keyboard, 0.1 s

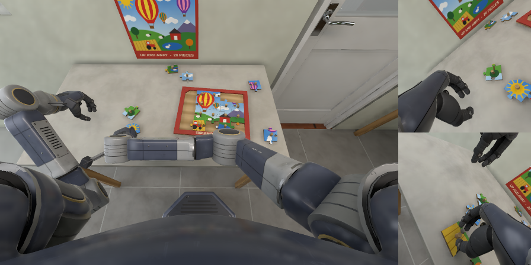R -286 595 247, 0 100 0, -51 0 86, 24, tips 15 28 124, 24 66 126, 7 66 125, -10 40 66, -22 39 59. L -424 499 347, 0 100 0, 0 0 -100, 26, tips 15 -26 124, 24 -68 125, 6 -67 125, -10 -40 66, -21 -40 59. Base. Head 0 62. Camera 635, 0 88 47, 100 0 0

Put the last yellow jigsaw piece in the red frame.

R> f4 x16 index -1 -1 0 middle 0 2 0
